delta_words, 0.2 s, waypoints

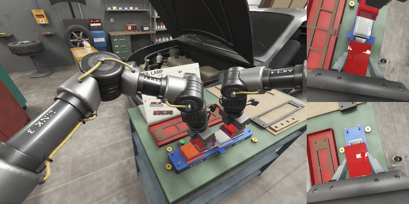R 375 454 424, 39 90 18, 41 0 -91, 58. L 210 454 351, 39 91 18, 41 0 -91, 58. Base. Camera 556, 0 59 81, 100 0 0

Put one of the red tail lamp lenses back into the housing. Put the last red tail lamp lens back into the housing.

R right 25 down 1 away 11 tipaway 0 close 10 L right 25 down 1 away 10 tipaway 0 close 10 B500500500
